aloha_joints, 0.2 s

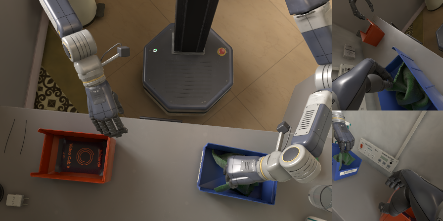R joints 98 83 -99 129 62 -29 33, 429 -236 192, 31 28 -91, 91 17 37, 50, tips 15 14 124, 21 79 125, 4 79 125, -12 80 122, -27 82 109. L joints 29 66 -60 72 80 -84 -70, 567 100 137, 26 7 -96, 13 99 11, 0, tips 14 -41 126, 22 -53 126, 4 -52 127, -12 -47 122, -28 -49 109. Torso joints 559. Camera 562 -104 1067, -18 -1 -98, -2 100 0
[0.502, 1.153, -1.041, 1.255, 1.391, -1.467, -1.215, 0.00, 0.014, -0.041, 0.126, 0.022, -0.053, 0.126, 0.004, -0.052, 0.127, -0.012, -0.047, 0.122, -0.028, -0.049, 0.109, 1.716, 1.444, -1.731, 2.256, 1.078, -0.507, 0.577, 0.52, 0.015, 0.014, 0.124, 0.021, 0.079, 0.125, 0.004, 0.079, 0.125, -0.012, 0.080, 0.122, -0.027, 0.082, 0.109, 0.559]

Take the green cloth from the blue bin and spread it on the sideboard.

[0.499, 1.158, -1.034, 1.255, 1.398, -1.471, -1.211, 0.00, 0.016, -0.061, 0.119, 0.021, -0.043, 0.122, 0.004, -0.045, 0.124, -0.012, -0.048, 0.122, -0.028, -0.049, 0.109, 1.717, 1.444, -1.731, 2.256, 1.078, -0.507, 0.577, 0.52, 0.015, 0.015, 0.124, 0.021, 0.079, 0.125, 0.004, 0.079, 0.125, -0.012, 0.080, 0.122, -0.027, 0.082, 0.109, 0.559]
